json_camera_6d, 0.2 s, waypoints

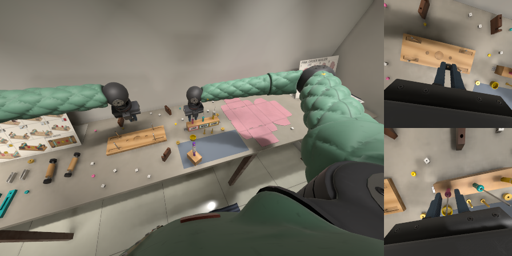R 5 -61 838, -5 53 85, 95 -23 20, 32. L -313 -49 681, -10 38 92, 95 -23 20, 13. Base. Head -17 49. Camera 692, 0 -65 -76
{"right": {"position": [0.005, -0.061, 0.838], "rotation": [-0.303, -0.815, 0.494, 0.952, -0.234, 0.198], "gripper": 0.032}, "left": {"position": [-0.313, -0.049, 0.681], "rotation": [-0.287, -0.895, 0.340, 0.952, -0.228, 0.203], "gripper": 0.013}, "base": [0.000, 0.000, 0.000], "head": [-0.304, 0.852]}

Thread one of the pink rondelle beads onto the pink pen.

{"right": {"position": [0.006, -0.081, 0.816], "rotation": [-0.303, -0.816, 0.493, 0.952, -0.233, 0.199], "gripper": 0.032}, "left": {"position": [-0.262, -0.063, 0.692], "rotation": [-0.288, -0.895, 0.340, 0.952, -0.229, 0.202], "gripper": 0.009}, "base": [0.000, 0.000, 0.000], "head": [-0.303, 0.852]}
